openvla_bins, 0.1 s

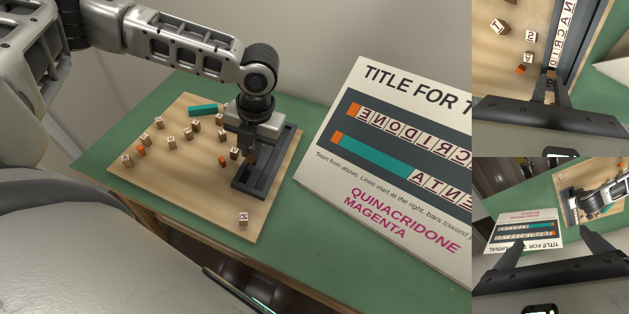R 166 -182 174, 0 60 80, -85 -42 31, 110. L 35 -9 512, 0 60 80, 91 34 -25, 17. Base. Head 32 53. Camera 494, 0 -60 -80

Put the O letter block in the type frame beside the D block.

128 128 128 128 128 128 255 129 131 134 128 128 128 23 128 128 128 128 128
